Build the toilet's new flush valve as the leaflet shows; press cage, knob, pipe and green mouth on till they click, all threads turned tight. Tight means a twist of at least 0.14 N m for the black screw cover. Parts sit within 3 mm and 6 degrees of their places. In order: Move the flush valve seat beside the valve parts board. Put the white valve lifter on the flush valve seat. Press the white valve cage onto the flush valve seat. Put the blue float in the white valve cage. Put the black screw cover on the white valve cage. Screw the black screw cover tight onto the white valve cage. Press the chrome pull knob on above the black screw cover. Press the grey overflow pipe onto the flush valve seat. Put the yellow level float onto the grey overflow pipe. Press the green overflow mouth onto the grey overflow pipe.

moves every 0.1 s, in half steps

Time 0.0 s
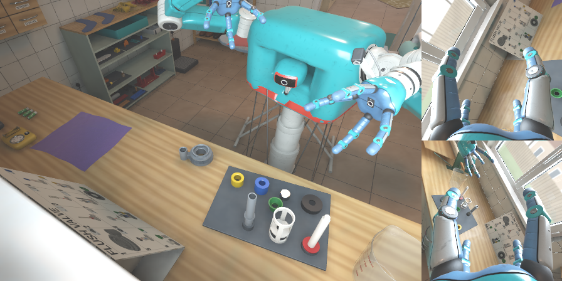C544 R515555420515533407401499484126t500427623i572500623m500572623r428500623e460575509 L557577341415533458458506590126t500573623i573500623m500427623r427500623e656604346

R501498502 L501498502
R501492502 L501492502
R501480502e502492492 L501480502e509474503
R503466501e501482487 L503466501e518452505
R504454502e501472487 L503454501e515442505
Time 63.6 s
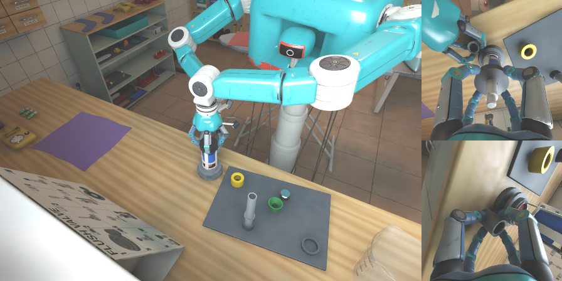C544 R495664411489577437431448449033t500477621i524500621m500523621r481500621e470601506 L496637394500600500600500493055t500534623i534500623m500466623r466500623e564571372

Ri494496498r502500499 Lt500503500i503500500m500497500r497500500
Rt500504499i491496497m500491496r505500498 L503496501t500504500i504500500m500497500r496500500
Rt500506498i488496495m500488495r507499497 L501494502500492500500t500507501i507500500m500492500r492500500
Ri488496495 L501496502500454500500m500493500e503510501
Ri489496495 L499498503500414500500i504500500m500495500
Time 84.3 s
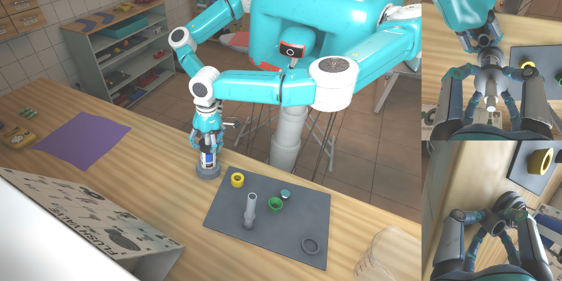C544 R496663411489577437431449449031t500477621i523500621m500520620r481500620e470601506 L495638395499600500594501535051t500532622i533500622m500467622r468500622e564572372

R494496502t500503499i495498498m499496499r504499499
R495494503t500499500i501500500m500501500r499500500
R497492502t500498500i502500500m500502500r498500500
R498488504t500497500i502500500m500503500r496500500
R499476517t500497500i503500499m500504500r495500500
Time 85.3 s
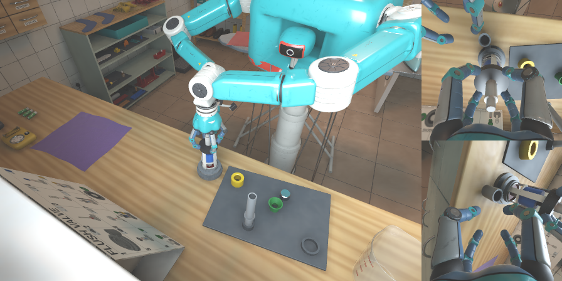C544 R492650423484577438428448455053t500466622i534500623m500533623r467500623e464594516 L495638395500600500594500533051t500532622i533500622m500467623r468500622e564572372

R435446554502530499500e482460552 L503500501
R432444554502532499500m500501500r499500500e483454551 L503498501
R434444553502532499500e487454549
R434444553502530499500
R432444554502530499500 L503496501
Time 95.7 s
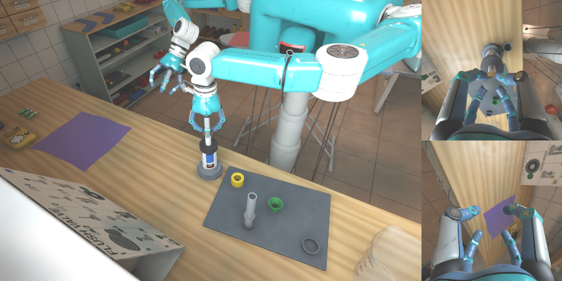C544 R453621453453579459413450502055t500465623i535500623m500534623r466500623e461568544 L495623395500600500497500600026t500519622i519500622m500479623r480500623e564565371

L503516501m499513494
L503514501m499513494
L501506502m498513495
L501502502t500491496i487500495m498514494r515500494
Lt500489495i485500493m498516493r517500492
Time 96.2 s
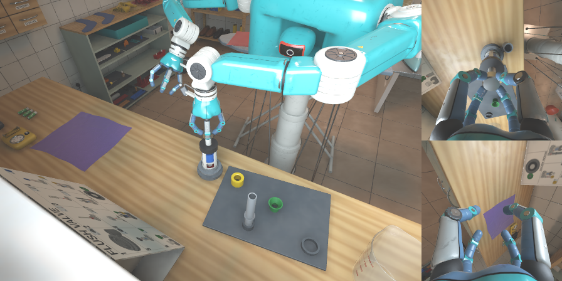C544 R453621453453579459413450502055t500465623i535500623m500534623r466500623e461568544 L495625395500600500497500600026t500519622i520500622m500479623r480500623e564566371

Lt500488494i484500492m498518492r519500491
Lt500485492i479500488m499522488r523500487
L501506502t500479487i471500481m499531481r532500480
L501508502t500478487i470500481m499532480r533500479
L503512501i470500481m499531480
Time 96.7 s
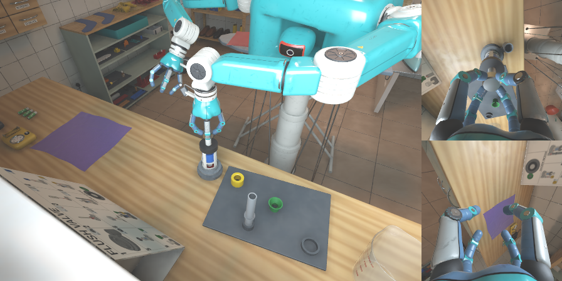C544 R453621453453579459413450502055t500465623i535500623m500534623r466500623e461568544 L495626395500600499497501600025t500518622i519500622m500480622r480500622e564566371

L503514501m499531480
L501518502m499531480
L501520502m499531480r532500479
L502518499m499531480
L502516499
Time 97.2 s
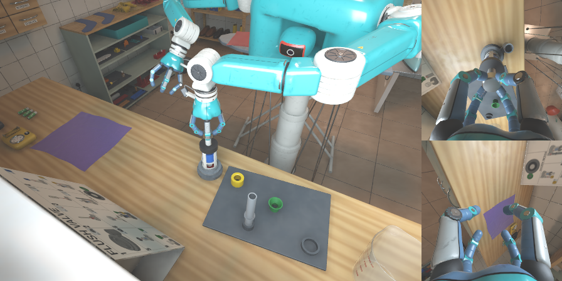C544 R454621453453578459414450502055t500465623i535500623m500534623r466500623e461568544 L495626395500600499497501600025t500518622i519500621m500480622r481500622e564567371

L502508499
L502500499
L500492500
L503488501
L503484501t500480489i473500483m500528483r529500482
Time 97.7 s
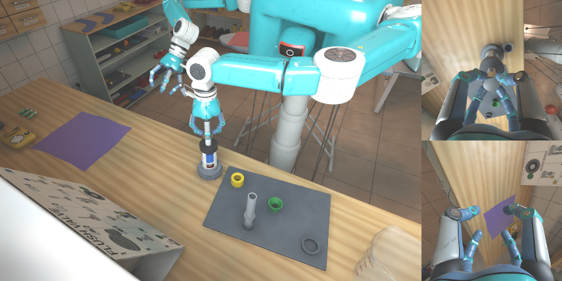C544 R453621453453579459413450502055t500465623i535500623m500534623r466500623e461568544 L495625395500600500497500600025t500518622i519500622m500480622r481500622e564566371

L501484502t500485492i478500488m500523488r524500487
hold
L501494502
hold
hold
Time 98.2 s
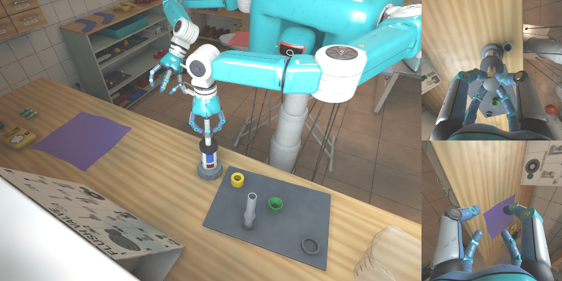C544 R453621453453579459413450502055t500465623i535500623m500534623r466500623e461568544 L495624395500600500497500600025t500518622i519500622m500480622r480500622e564565371

L501502502
L501508502
L501510502
L501508502
L501504502
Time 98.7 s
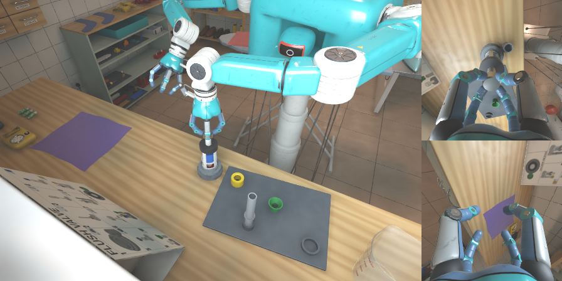C544 R453621453453579459413450502055t500465623i535500623m500534623r466500623e461568544 L495626395500600500497500600025t500518622i519500622m500480622r480500622e564566371

hold
Lt500482491i475500485m500526485r527500484
Lt500480489i472500483m500529482r530500481
Lt500484492i477500487m500524487r525500486
L503500501t500494498i492500497m500509497r509500497
L503498501t500501500i501500500m500499500r499500500
Lt500502500i502500500m500498500r498500500
L503498501t500503500i503500500m500497500r497500500
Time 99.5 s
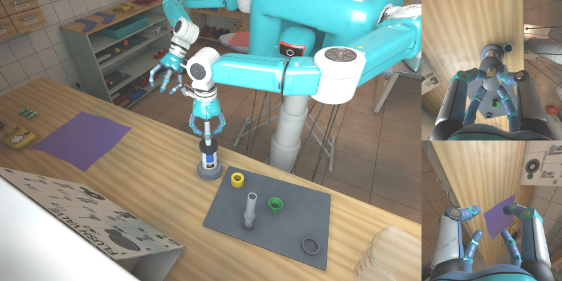C544 R453621453453579459413450502055t500465623i535500623m500534623r466500623e461568544 L495626395500600500497500600030t500521623i521500622m500477623r478500623e564566371

L503496501t500504500i504500500m500496500r496500500
L502492499t500513500i513500500m500488500r487500500
L502472496r489500500
L508454487500498500500m500492500
L526450459500490500500i504500500r496500500
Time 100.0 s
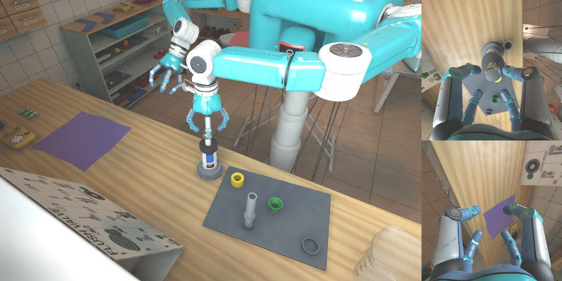C544 R453621453453579459413450502055t500465623i535500623m500534623r466500623e461568544 L497619392500600500496500600054t500534623i534500622m500466623r467500623e565564370

L541456428500478500500
L551472410501472502500
L555488405501472502500
L553494406502472499500
L554496403501472497500
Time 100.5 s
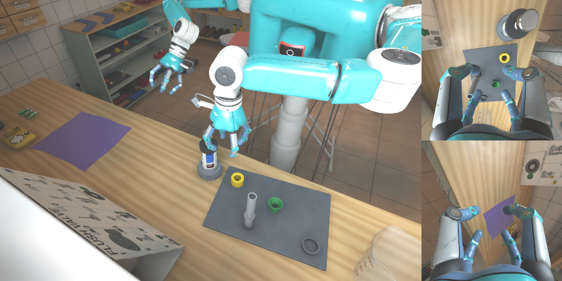C544 R453621453453579459413450502055t500465623i535500623m500534623r466500623e461568544 L508615370500600500473500596055t500534623i534500622m500466623r465500623e580560355

L554498403500472500500
L554502403500470500500
L547508415500472500500
L540514429500476500500
L526526452
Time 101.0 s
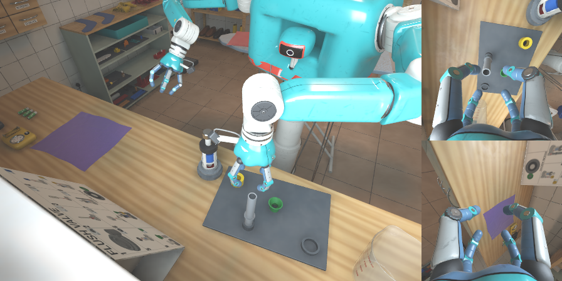C544 R453621453453579459413450502055t500465623i535500623m500534623r466500623e461568544 L521617345500600501449499586055t500534623i534500622m500466623r465500623e594561347

L516534473497496499500
L508522490
L502504499500500500500
L501498502
hold
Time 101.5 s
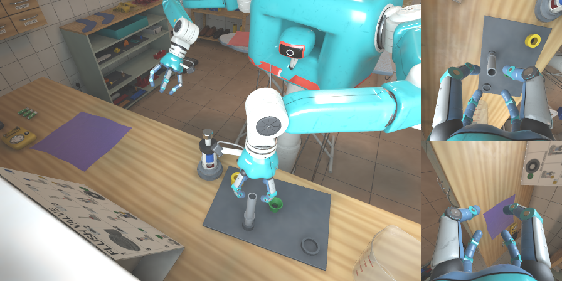C544 R453621453453579459413450502055t500465623i535500623m500534623r466500623e461568544 L523622341500600500448500585055t500534623i534500622m500466623r465500623e595564346

L501502502t500497500i497500500m500504500r504500500
L501522502t500496500r505500500
L498544501i496500500m500504500
L500552500t500497500i496500500m500503500r503500500
L500544500t500497500i496500500m500505499r505500499
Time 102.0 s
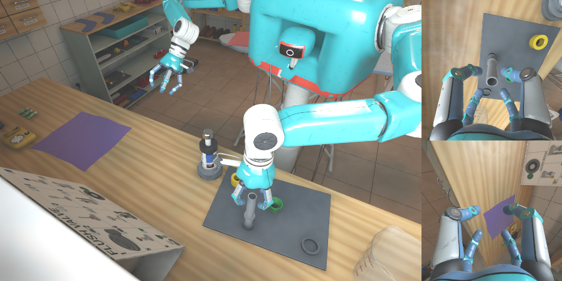C544 R453621453453579459413450502055t500465623i535500623m500534623r466500623e461568544 L523630341500600500448500585047t500530623i530500622m500470623r470500623e595568347

L501522502t500490497i485500496m500516495r516500495
L501504502t500498499i497500499m500504499r504500499
Lt500502501i502500501m500497501r496500501
L503498501m500492503
hold
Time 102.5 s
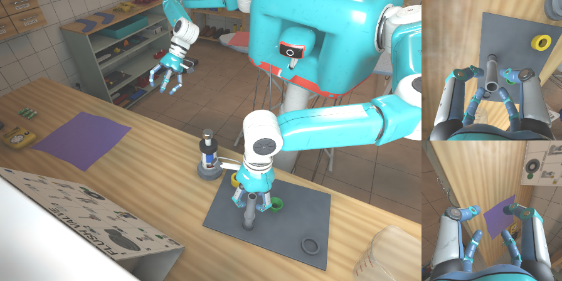C544 R453621453453579459413450502055t500465623i535500623m500534623r466500623e461568544 L523634341500600500448500585040t500528623i527500622m500474622r473500622e595570347

Li502500501r498500501
Lt500492500i493500500m500508500r508500500
L501500502t500488500i489500500m500512500r511500500
Lt500488500i488500500m500512500r512500500
L501502502t500498499i497500499m500504499r503500499
Lt500495497i491500496m500509496r509500496
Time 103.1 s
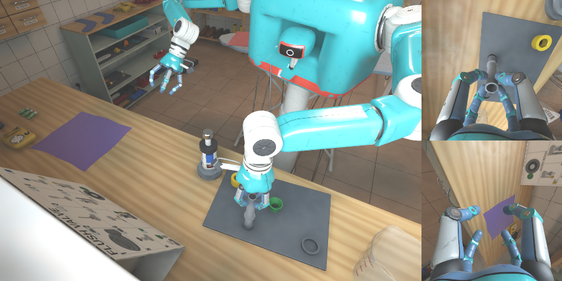C544 R453621453453579459413450502055t500465623i535500623m500534623r466500623e461568544 L523634341500600500448500585021t500517623i518500623m500482623r482500623e595570347

Lt500499500i499500500m500501500r501500500
Lt500495499i494500498m500506498r506500498
Lt500492497i490500496m500511495r510500496
Lt500490495i486500493m500515492r514500493
Li487500494m500514493r513500494
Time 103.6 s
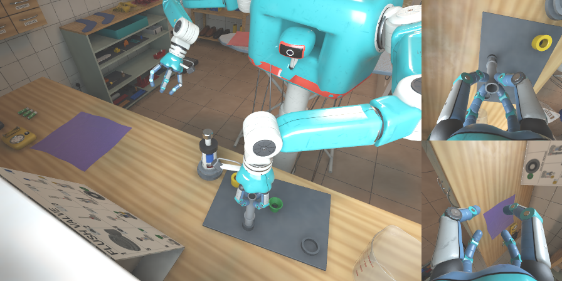C544 R453621453453579459413450502055t500465623i535500623m500534623r466500623e461568544 L523635341500600500448500585017t500515622i515500622m500485622r485500622e595570347

Li488500494
L501480502m500513494
L503452505
L506438527
L509442566
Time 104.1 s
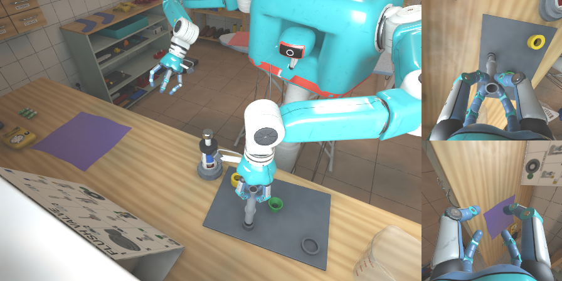C544 R453621453453579459413450502055t500465623i535500623m500534623r466500623e461568544 L523627343500600500448500585016t500515622i515500622m500485622r485500622e596566346

L511460598500498500500
L513482616500496500500
L506494620
L496496622500498500500
L481498622502496499500
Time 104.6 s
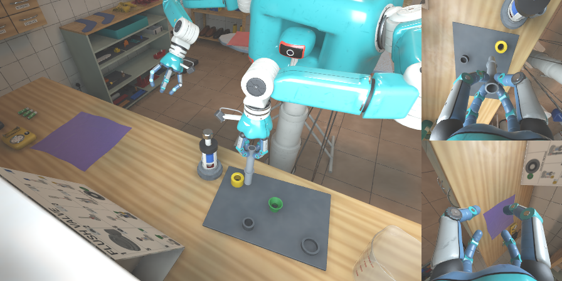C544 R453621453453579459413450502055t500465623i535500623m500534623r466500623e461568544 L525622373499600500446500584016t500515622i515500622m500485622r485500622e593564347

L468498619
L456496612500498500500
L443496606500498500500
L431496600500496500500
L425496594
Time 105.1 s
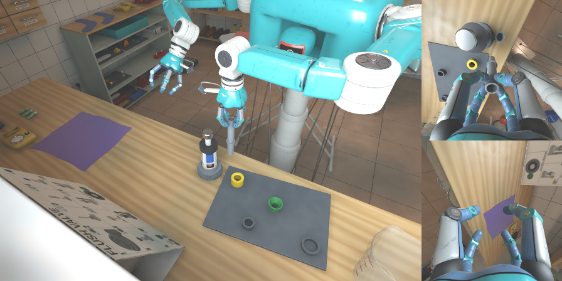C544 R453621453453579459413450502055t500465623i535500623m500534623r466500623e461568544 L511621404500600500443500582016t500515622i515500622m500485622r485500622e571565363

L433496580501498502500
L450496559
L469496537
hold
L499496503
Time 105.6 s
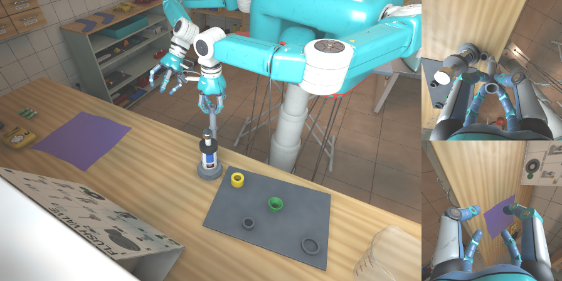C544 R453621453453579459413450502055t500465623i535500623m500534623r466500623e461568544 L499621418500600500442500582016t500515622i515500622m500485622r485500622e560565377

hold
hold
L499500479
L495504460
L496510464
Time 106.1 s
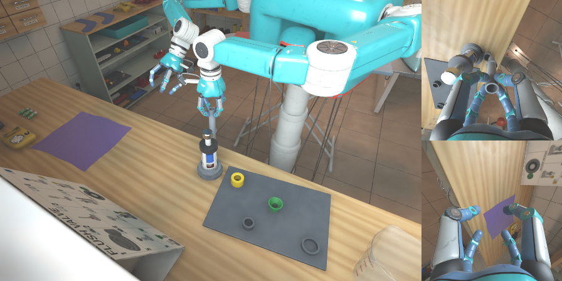C544 R453621453453579459413450502055t500465623i535500623m500534623r466500623e461568544 L499622413500600500442500582016t500515622i515500622m500485622r485500622e561565375

L497516481
L500516493
L503514501500500500500
L501514502
L501514502
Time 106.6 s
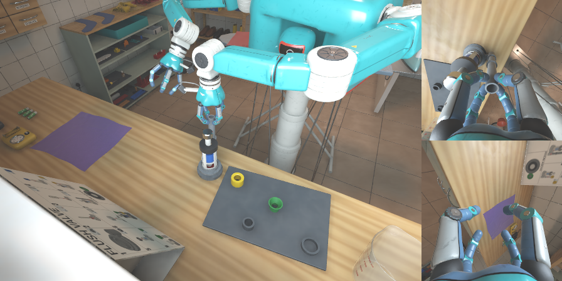C544 R453621453453579459413450502055t500465623i535500623m500534623r466500623e461568544 L498627410500600501442500582016t500515622i515500622m500485622r485500622e561567375

L501508502
hold
hold
L503504501
L501512502
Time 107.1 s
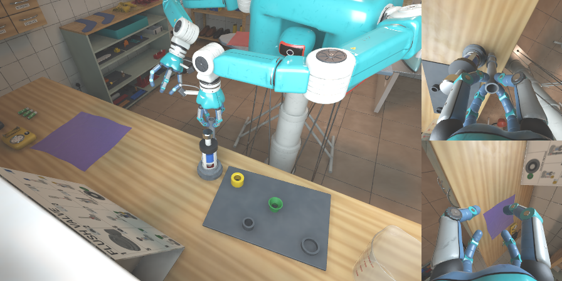C544 R453621453453579459413450502055t500465623i535500623m500534623r466500623e461568544 L498629410500600501442500582016t500515622i515500622m500485622r485500622e562568375

L501514502
L501512502
hold
L503504501
hold
hold
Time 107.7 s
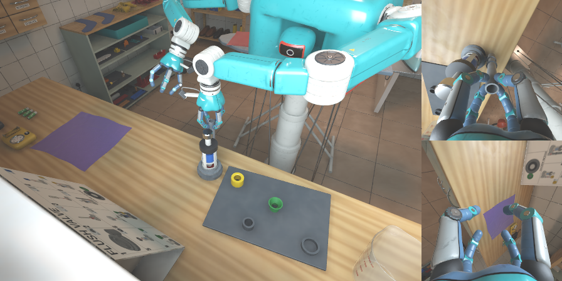C544 R453621453453579459413450502055t500465623i535500623m500534623r466500623e461568544 L498631411500600501442499582016t500515622i515500622m500485622r485500622e561570375

L502508499t500485492i481499489m500521487r520499488
L502514499t500479486i472499480m500530478r529499479
L502518499i471499480r529499479
L503520501t500479486i472499480r529499480
Li472499481
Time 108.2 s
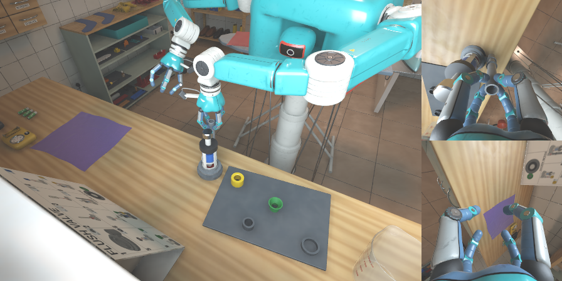C544 R454621453453578459414450502055t500465623i535500623m500534623r466500623e461568544 L498632411499600500442499582015t500514621i514500621m500486621r486500621e561570375

L502516499i472500480
L502508499
L503498501
L502492499
L500488500
L501488502
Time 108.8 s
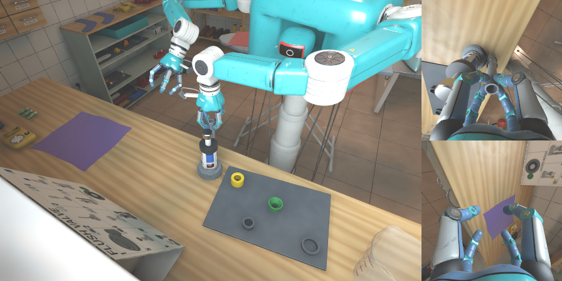C544 R453621453453579459413450502055t500465623i535500623m500534623r466500623e461568544 L498631410500600501442500582015t500514621i514500621m500486621r486500621e561570375

hold
hold
hold
L501500502
L503506501
hold
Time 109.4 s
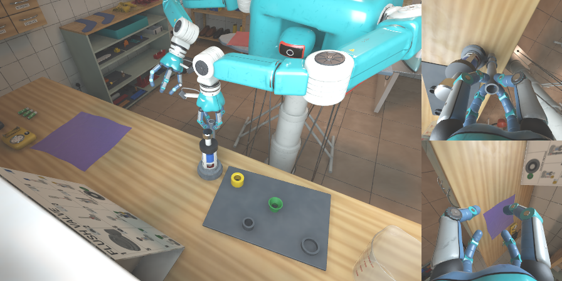C544 R453621453453579459413450502055t500465623i535500623m500534623r466500623e461568544 L498631410500600501442499582015t500514621i514500621m500486621r486500621e561570375

hold
Lt500484491i477500486m500524485r523500486
L501496502t500494497i492500496m500509496r509500496
Lt500501500i501500500m500499500r499500500
L501496502t500502500i502500500m500498500r498500500
L500494500t500503500i503500500m500497500r497500500
L501490502t500503500i503500500m500497500r497500500
L501470502t500513501i513500501m500487501r486500501
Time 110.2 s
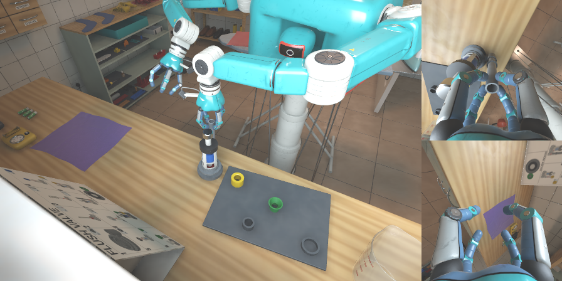C544 R453621453453579459413450502055t500465623i535500623m500534623r466500623e461568544 L498630410500600501442500582022t500518622i518500622m500482622r482500622e561569375

L505446497500496500500t500521501i521500501m500479501r479500501
L519430478500482500500t500522501i523500501m500477501r477500501
L536430453500468500500t500515500m500483500
L554454425500450500500i510500500
L564482408500436500500t500503500r496500500
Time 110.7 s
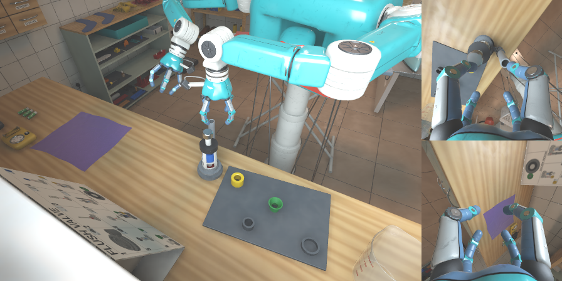C544 R453621453453579459413450502055t500465623i535500623m500534623r466500623e461568544 L504616400499600500425499566071t500543623i542500623m500458623r458500623e569561365

L568500406500430500500
L563510414500434500500
L547530436499454498500
L526550464499476498500
L511564483
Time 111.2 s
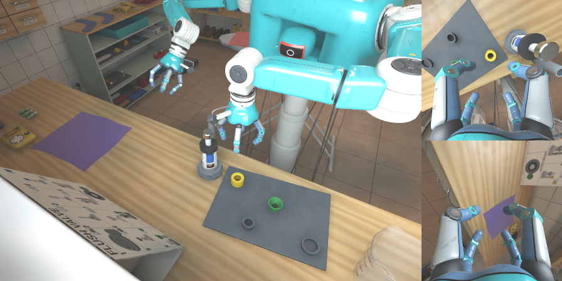C544 R453621453453579459413450502055t500465623i535500623m500534623r466500623e461568544 L518620381500600500403500524074t500544623i544500623m500456623r456500623e585564352

L504570495500498500500
L500570500
L501568502
L501568502
L500568500
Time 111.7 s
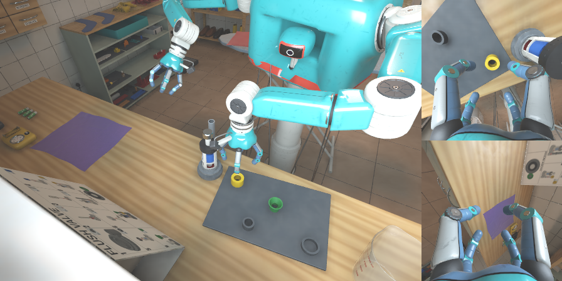C544 R453621453453579459413450502055t500465623i535500623m500534623r466500623e461568544 L519640380500600500402500522074t500544623i544500623m500456623r456500623e585575353

L500562500
L501548502
L501528502
hold
hold
